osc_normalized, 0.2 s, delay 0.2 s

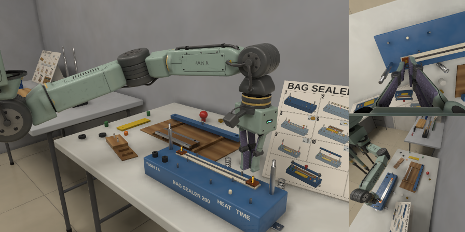R 618 -473 123, 0 0 -100, 24 97 0, 8. Base. Camera 83 -788 462, 64 70 -33, 73 -68 -4

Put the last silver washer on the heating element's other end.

[0.000, 0.000, 0.000, 0.000, 0.000, 0.000, 0.99, 0.000, 0.000, 0.000]
